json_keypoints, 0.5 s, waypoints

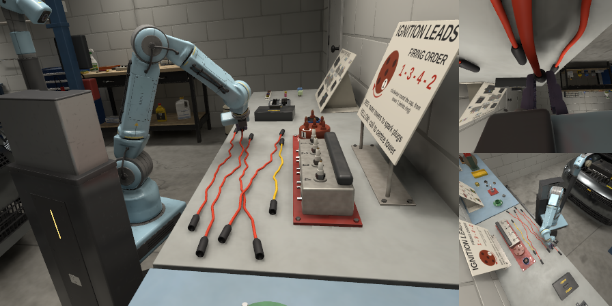R 446 -239 55, 58 19 -79, -44 89 -11, 16. Base. Camera -602 -761 409, 81 46 -37, 46 -88 -9
{"arm": {"points": [376.3, -262.5, 150.1, 454.0, -255.4, 57.1, 438.2, -223.4, 53.3]}, "base": [0.0, 0.0, 0.000]}

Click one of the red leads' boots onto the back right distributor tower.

{"arm": {"points": [355.0, -297.1, 221.0, 416.2, -301.5, 117.4, 401.3, -290.5, 110.0]}, "base": [-0.2, 0.0, 0.000]}
